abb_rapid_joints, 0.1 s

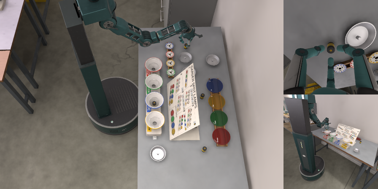R joints 8 36 75 15 -74 157, 629 -53 61, 0 0 -100, -97 -26 0, 40, tips 0 -28 153, 24 14 153, -24 14 153. Torso joints 652. Base. Camera -110 -1200 1741, 14 45 -88, 94 -35 -3
MoveAbsJ [8.4,35.9,75.2,15.3,-73.9,157.3], vmax, fine, tool0;
g_MoveTo 39.7;
Set_thumb [0.0,-28.2,152.5];
Set_index [24.5,14.1,152.8];
Set_middle [-24.3,14.0,152.7];
Set_torso [652.2];
Set_base [0.0,0.0,0.0];

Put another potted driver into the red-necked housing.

MoveAbsJ [8.6,35.8,72.2,15.8,-71.5,156.5], vmax, fine, tool0;
g_MoveTo 39.5;
Set_index [24.2,13.7,152.7];
Set_middle [-24.5,13.9,152.6];
Set_base [0.3,0.0,0.0];
